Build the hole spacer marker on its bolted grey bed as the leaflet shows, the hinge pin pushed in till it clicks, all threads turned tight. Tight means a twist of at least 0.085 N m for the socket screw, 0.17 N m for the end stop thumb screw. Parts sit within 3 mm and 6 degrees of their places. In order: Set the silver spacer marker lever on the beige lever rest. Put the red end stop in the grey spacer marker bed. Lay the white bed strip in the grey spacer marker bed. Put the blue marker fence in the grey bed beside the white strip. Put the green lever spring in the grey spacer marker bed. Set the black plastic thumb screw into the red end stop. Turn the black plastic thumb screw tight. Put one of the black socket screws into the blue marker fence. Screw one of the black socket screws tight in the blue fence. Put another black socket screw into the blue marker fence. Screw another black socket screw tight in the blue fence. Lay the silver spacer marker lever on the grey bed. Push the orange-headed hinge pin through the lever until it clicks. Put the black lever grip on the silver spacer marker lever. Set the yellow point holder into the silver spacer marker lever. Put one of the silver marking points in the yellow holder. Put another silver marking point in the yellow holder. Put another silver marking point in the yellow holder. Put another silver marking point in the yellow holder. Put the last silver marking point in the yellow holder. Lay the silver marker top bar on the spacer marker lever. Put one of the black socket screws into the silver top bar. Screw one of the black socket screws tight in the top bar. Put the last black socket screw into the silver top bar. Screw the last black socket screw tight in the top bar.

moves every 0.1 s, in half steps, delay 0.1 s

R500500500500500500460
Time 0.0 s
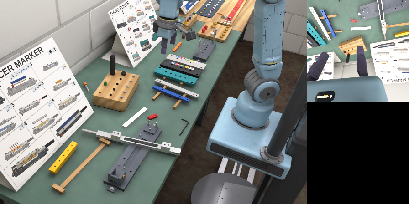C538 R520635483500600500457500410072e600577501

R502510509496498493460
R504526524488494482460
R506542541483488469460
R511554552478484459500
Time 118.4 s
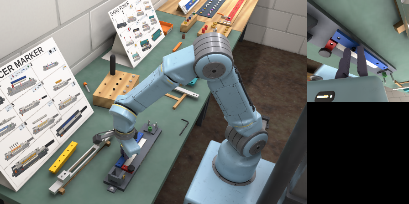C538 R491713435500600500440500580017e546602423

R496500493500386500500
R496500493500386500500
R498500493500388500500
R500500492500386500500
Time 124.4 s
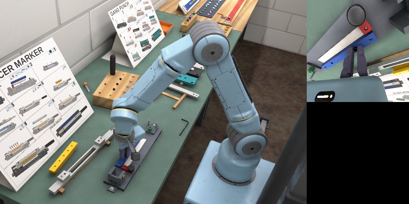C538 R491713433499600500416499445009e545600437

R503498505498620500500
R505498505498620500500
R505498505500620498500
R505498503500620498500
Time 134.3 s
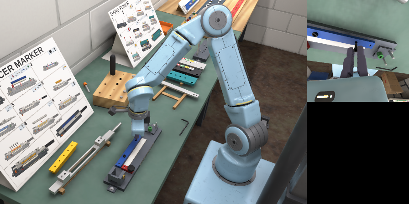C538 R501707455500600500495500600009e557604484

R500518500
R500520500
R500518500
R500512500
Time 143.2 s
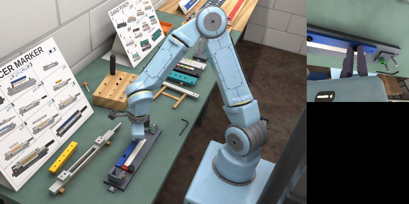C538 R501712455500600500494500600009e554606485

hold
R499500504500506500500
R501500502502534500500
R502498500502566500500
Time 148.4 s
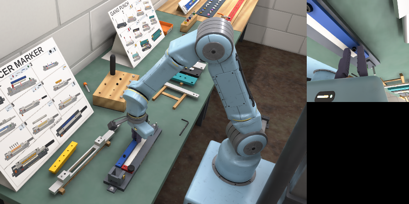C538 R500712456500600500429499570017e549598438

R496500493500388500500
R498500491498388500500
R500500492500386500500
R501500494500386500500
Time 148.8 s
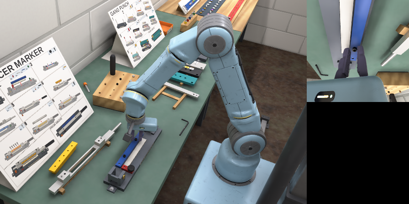C538 R499712454499600500400499491017e550597444

R504500493500388500500
R506500493500386500500
R506500493500386500500
R505500495500386500500e507500535
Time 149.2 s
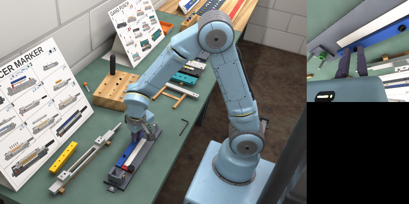C538 R500712453499600500441500419017e551597450

R506500500500384500500
R508500502500388500500
R508500500500386500500
R508500502500386500500
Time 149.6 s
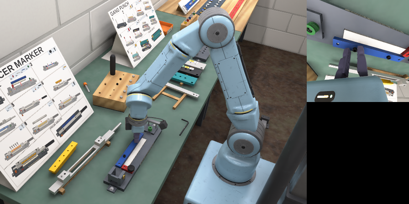C538 R502712452500600500523500403017e553597457

R507500504500388500500
R507500506500386500500
R504500507500384500500
R502500507500388500500
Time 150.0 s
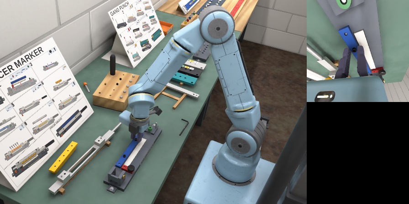C538 R503712453500600500589500455017e554598464

R500500506500388500500
R500500508500386500500
R498500510498388500500
R496500507498384500500
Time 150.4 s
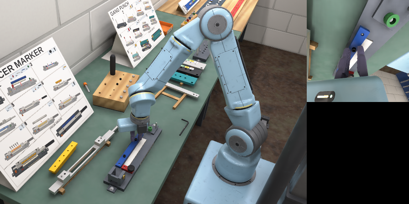C538 R503712455500600500593500538017e555600472

R494500507500390500500
R495500505500390500500
R493500502500396500500
R494502499500408500500
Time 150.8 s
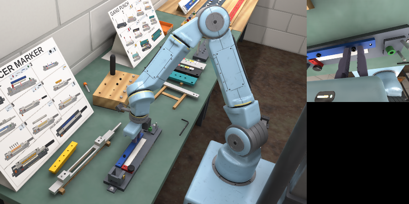C538 R502712456500600500534500594017e555603481

R495502495500434500500
R499500498500468500500
R500500500500492500500
R500500500
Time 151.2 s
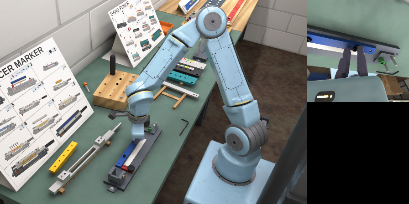C538 R501712456499600500494500600017e554606486

hold
R500500500498500500483
hold
hold
hold
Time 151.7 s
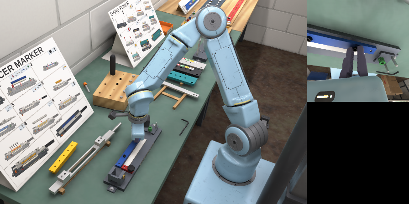C538 R501712455500600499494501600009e554606486

hold
hold
R501500502502516500500
R501498502502548500500
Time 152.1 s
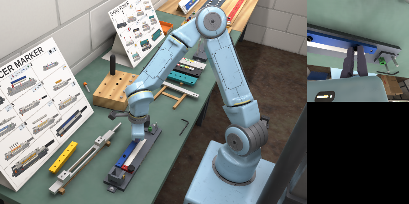C538 R501712455500600499495501600009e554606486

R502496500502578499500
R504496501500598498500
R504496499502612500500
R504496499502614500500
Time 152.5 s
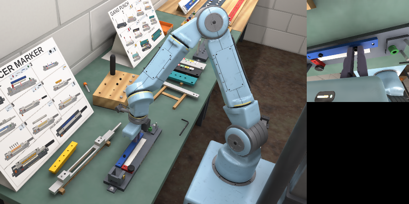C538 R502712455500600499553501585009e554604481

R502496499502618500500
R502496499502616500500
R502496499502616500500
R500496498500616500500
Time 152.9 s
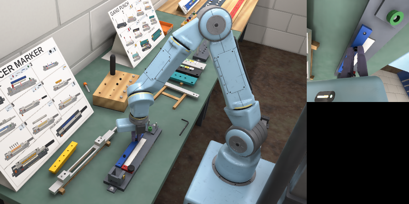C538 R502712454500600500599500514009e554600471

R500496498500616500500
R500496500502614499500
R500496500502614499500
R500496500500616498500
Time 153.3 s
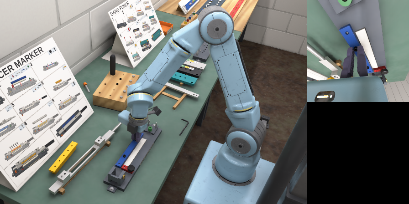C538 R502712453499600500576500434009e554598463

R500496500500616498500
R500496502502618499500
R500496502502616499500
R500496502500614498500
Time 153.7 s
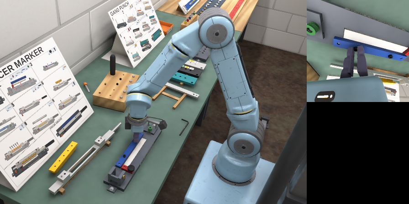C538 R501712453499600500499500400009e553597456

R500496502500616500500
R501496504500618500500e499498479
R501496504500616498500
R501496504499614498500
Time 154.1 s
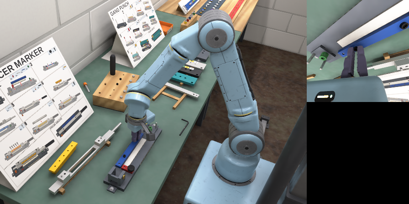C538 R500712454499600500423499436008e552597451

R501496504500614500500
R501496504500614500500
R503496505500614500500
R503496505500618500500
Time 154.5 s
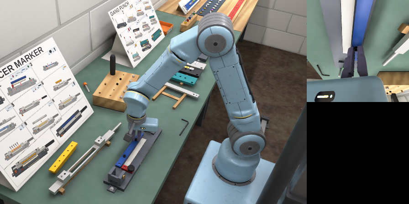C538 R500712454499600500401499515008e551597445

R503496505500616500500
R503496503500616500500
R505496503500618500500
R505496503500614500500
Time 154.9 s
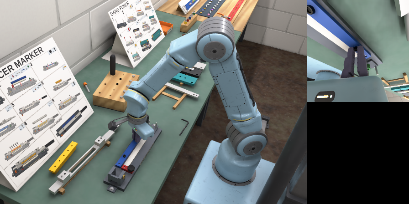C538 R501712455500600500448500586008e550598438

R505496503500608500500
R504496501500594500500
R504496501500568500500
R501496502500534500500
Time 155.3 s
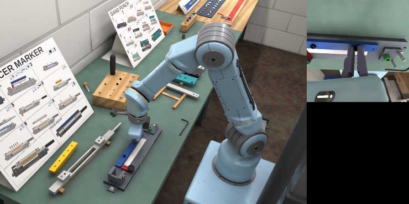C538 R501712455500600500520500598008e549599431

R501496502
R501496502502500500500
hold
hold
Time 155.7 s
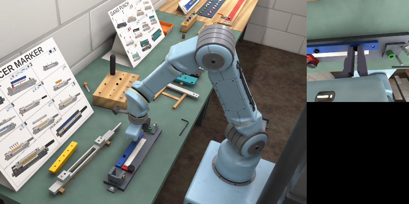C538 R502712455499600500529500596008e549599429

R501496502500500500510
R501496502500500500509
hold
hold
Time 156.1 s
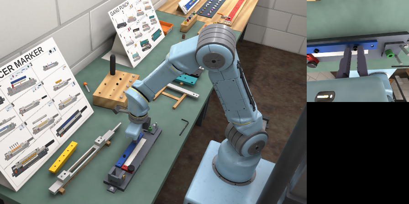C538 R502712455499600500529500596017e549599429

R500502502
R503502505
R500502506500484500500
R499500504500452500500
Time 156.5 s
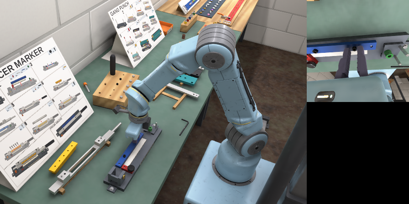C538 R502712456499600500528500596017e549599430

R496500501500422500500
R494500499500402500500
R492500498500390500500
R490500498500388500500
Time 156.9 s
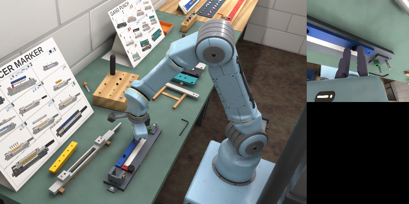C538 R501712456499600500466499594017e549598435

R493500496500388500500
R495500495500388500500
R498500493500388500500
R498500491500386500500e506498534
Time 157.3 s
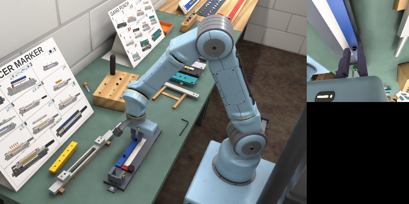C538 R500712455499600500407499536017e550597441

R500500492500386498500
R501498494500388498500
R502500492500388500500
R504500493500386500500
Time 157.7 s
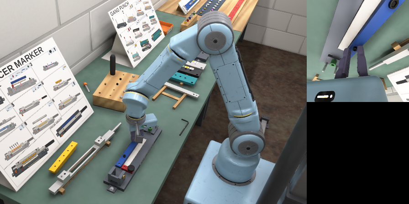C538 R500712453500600500412500452017e551597448

R505500495500388500500
R507500496500388500500
R509500498500386500500
R508500500500386500500
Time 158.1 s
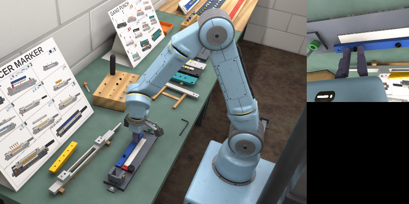C538 R501712452500600500478500403017e552597454

R508500502500384500500
R508500502500384500500
R507500504500388500500
R505500505500388500500
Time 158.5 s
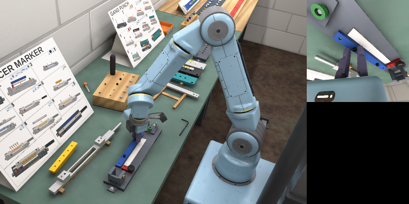C538 R503712453499600500561501420017e554597460

R505500505500388500500
R502500507500386500500
R500500508500386500500
R500500508500388500500e502514548
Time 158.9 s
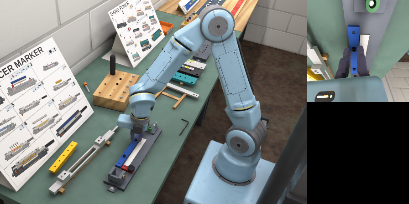C538 R503712454499600500600501494017e555598467

R498500508500388500500e502516550
R496500507498388500500e501518546
R495500505498388500500e499520543
R495500505500392500500
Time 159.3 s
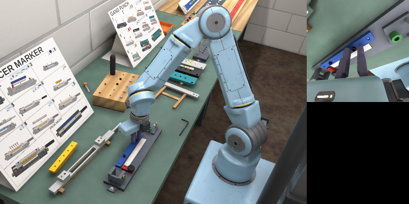C538 R503712456500600500570501571017e555602477

R493500502500394500500
R494502499500406500500
R496502499500428500500
R499500498500462500500
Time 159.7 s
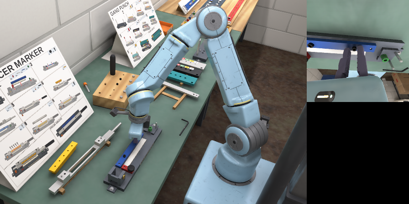C538 R502712456500600500504500600017e554606485

hold
hold
hold
R500500500500502500483
hold
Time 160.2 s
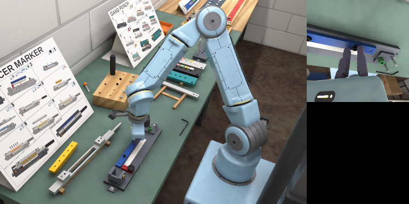C538 R502712456500600500494500600017e554607487

hold
R500500502
hold
hold
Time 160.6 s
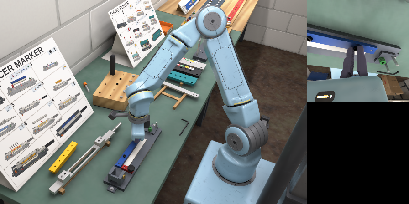C538 R502712455500600499495501600009e554607487

R499500504500512500500
R501496502502544500500
R502496500502576499500
R502496500500598500500
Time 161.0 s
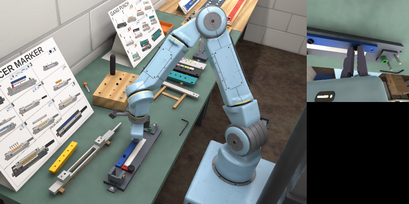C538 R502712455500600500509500600008e554606485

R502496500500608500500
R504496501502614500500
R502496500502614500500
R502496500502616500500
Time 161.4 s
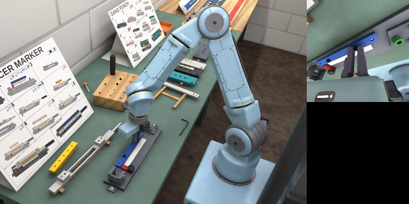C538 R502712454500600499576500565008e554602477

R502496500502616500500
R502496500502620500500
R502496500502618499500
R502496500500620498500
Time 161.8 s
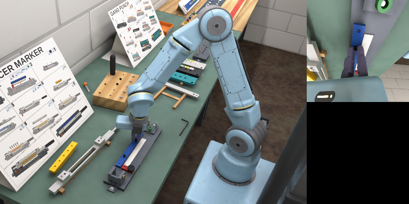C538 R502712454499600499599501484008e554599468

R502496500500618498500
R502496500502620499500
R502496500502620499500
R502496500500620498500
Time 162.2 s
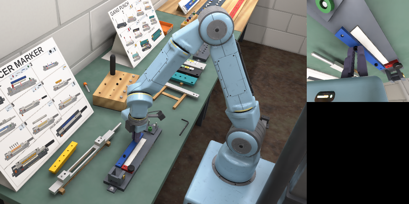C538 R501712453499600500551500414008e553597460

R501496502499618498500
R501496502500618498500
R501496502500618498500
R501496502499618498500
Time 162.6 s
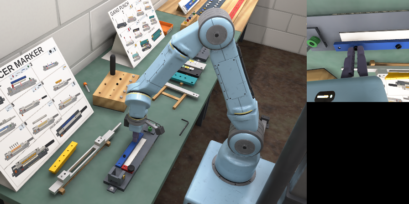C538 R500712453499600500465500406008e552597453

R503496503499620498500
R503496503500618498500e502500478
R503496503500620500500
R503496503498616500500
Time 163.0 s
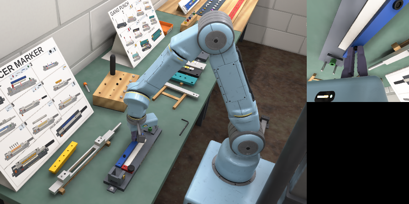C538 R500712454499600501405499469008e551597448

R504496501498616500500
R504496501498618500500
R504496501500618500500
R504496501500618500500
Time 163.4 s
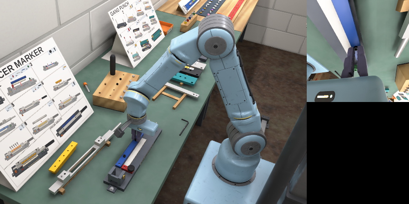C538 R501712455499600500415499553008e551597442

R504496501500620500500
R504496501500618502500
R504496499500614502500
R504496499500602500500
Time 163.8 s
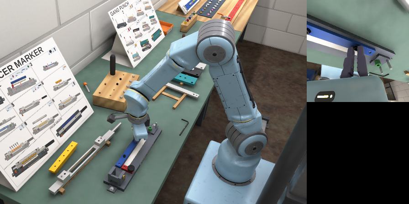C538 R501712455500600500487500599009e550598434

R502498499500580500500e494506461
R500498500500544500500
hold
hold
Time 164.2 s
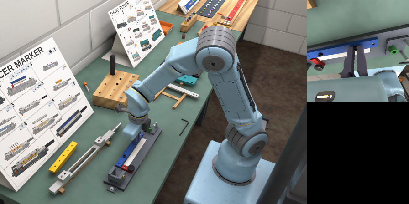C538 R502712455500600500544500590008e548599427

R500498502500498500510
R500498502500498500509
hold
hold
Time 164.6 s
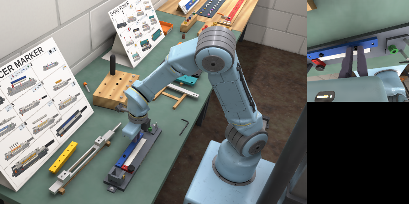C538 R502712455500600500545500589016e549599427

hold
R503504503e497504495
R502508507500494500500e492506492
R499506506500468500500e494504500
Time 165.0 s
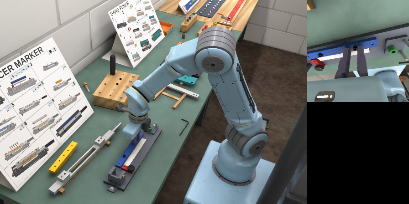C538 R502712456500600500544500590017e548600427

R497502503500438500500
R496500501500418500500
R494500500500404500500
R492500500500400500500
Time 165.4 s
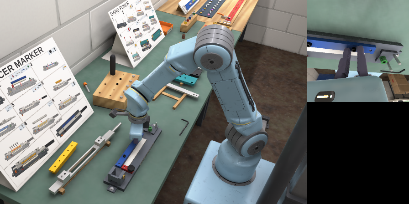C538 R501713456500600500496500600017e548600430

R492498498500400500500
R493500496500400500500
R495500495500398500500
R495500495500398500500
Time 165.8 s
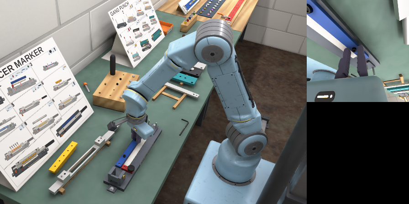C538 R500713456500600501428499570017e548599436

R498500493498400500500
R498500493498402500500
R500500494500402500500
R503500495500414500500
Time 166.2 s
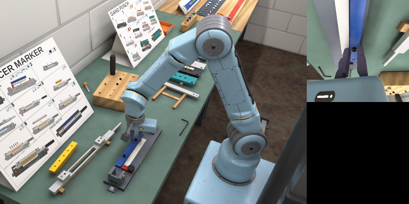C538 R499713454499600500400499501017e549598442

R505500497500430500500
R502500499500462500500
R500500498500490500500
hold
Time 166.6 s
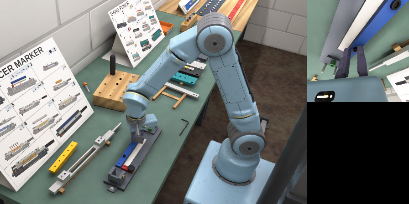C538 R500713454500600500408500460017e550597446

hold
R500500500500500500483
hold
hold
hold
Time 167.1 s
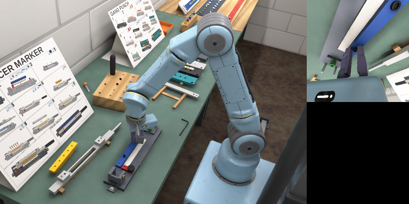C538 R500713454500600500408500460010e550597446

hold
hold
R498500501500508500500
R500500502500536500500
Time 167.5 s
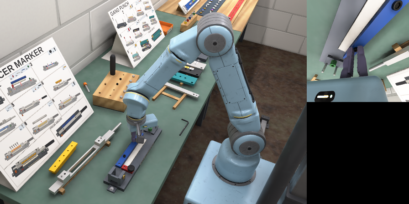C538 R500713454500600500408500460009e550597446

R501500504500568500500
R501500502500592500500
R503500503500606500500
R503500503500612500500
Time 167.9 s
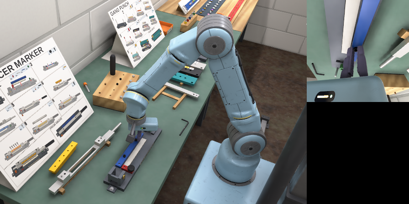C538 R500713454500600500400500505008e550598443

R503500503500614500500
R505500503500616500500
R506500501500614500500
R504500501500612498500
